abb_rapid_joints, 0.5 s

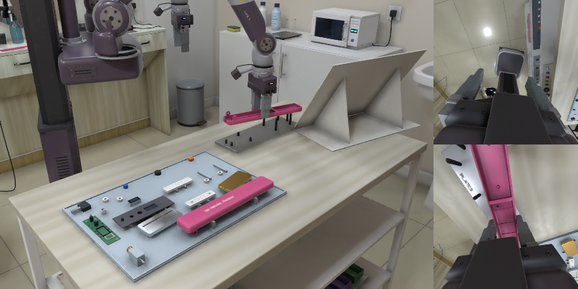R joints 15 39 35 74 0 32 -22, 480 -300 95, 0 0 -100, 12 -99 0, 45. L joints -16 8 19 125 0 28 16, 333 108 235, 0 0 -100, 0 -100 0, 94. Torso joints 818. Base. Camera -70 -1414 572, 30 85 -43, 94 -34 0
T_ROB_R: MoveAbsJ [14.9,39.2,35.5,73.8,0.1,31.6,-22.1], vmax, fine, tool0;
T_ROB_R: g_MoveTo 45.0;
T_ROB_L: MoveAbsJ [-16.5,8.2,19.4,124.8,0.0,27.7,16.5], vmax, fine, tool0;
T_ROB_L: g_MoveTo 94.0;
Set_torso [818.0];
Set_base [0.0,0.0,0.0];

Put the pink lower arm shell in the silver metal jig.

T_ROB_R: MoveAbsJ [16.8,42.3,33.3,70.2,0.5,34.2,-34.5], vmax, fine, tool0;
T_ROB_R: g_MoveTo 35.0;
T_ROB_L: MoveAbsJ [-16.4,8.1,19.4,124.8,0.0,27.6,16.4], vmax, fine, tool0;
